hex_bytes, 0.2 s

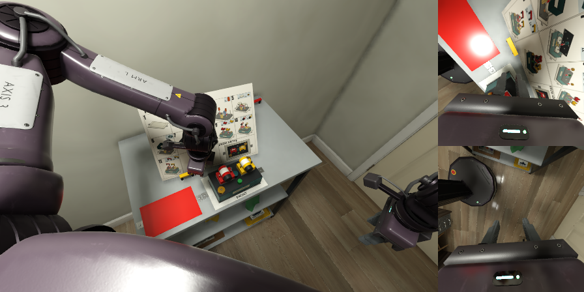R 373 500 111, 0 100 0, 69 0 72, 50. L -67 564 329, -8 98 17, 18 -15 97, 20. Base. Head 17 53. Camera 691, 0 80 60, 100 0 0

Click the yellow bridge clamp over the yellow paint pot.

8057FC7FE8008008008B78B281089B8647B466AD28800800800800800
